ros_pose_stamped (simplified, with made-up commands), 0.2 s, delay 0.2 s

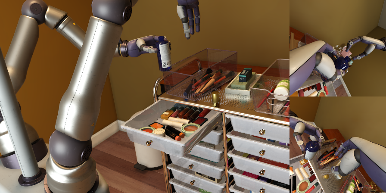R 564 -205 265, 1 -3 -100, 83 56 -1, 41, tips 17 23 137, 25 80 138, 6 80 138, -14 81 133. L 523 -109 213, -17 -98 -8, -98 17 -5, 40, tips 17 -21 137, 25 -78 138, 6 -78 138, -14 -77 133. Camera -350 -949 550, 61 68 -39, 70 -70 -14
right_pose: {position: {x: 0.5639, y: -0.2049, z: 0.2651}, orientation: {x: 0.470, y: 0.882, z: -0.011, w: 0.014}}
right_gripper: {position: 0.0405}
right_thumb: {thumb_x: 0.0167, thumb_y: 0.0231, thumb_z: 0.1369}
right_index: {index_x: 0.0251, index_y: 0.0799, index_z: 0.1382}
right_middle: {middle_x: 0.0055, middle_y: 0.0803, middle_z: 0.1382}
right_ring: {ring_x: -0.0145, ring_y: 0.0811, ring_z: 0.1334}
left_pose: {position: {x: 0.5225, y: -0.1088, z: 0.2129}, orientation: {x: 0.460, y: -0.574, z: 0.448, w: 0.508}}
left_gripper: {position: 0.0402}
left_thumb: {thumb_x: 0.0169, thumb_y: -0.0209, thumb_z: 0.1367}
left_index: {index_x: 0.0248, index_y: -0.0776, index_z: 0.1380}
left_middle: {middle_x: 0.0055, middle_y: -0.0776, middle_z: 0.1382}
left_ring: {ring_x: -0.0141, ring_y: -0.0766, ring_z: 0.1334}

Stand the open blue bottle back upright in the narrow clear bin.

right_pose: {position: {x: 0.5254, y: -0.1310, z: 0.2931}, orientation: {x: 0.426, y: 0.904, z: -0.014, w: 0.018}}
right_thumb: {thumb_x: 0.0169, thumb_y: 0.0229, thumb_z: 0.1369}
right_index: {index_x: 0.0248, index_y: 0.0800, index_z: 0.1381}
right_ring: {ring_x: -0.0142, ring_y: 0.0811, ring_z: 0.1333}
left_pose: {position: {x: 0.5225, y: -0.1086, z: 0.2133}, orientation: {x: 0.460, y: -0.574, z: 0.448, w: 0.508}}
left_gripper: {position: 0.0255}
left_thumb: {thumb_x: 0.0227, thumb_y: -0.0759, thumb_z: 0.1117}
left_index: {index_x: 0.0229, index_y: -0.0468, index_z: 0.1270}
left_middle: {middle_x: 0.0055, middle_y: -0.0567, middle_z: 0.1285}
left_ring: {ring_x: -0.0151, ring_y: -0.0714, ring_z: 0.1324}
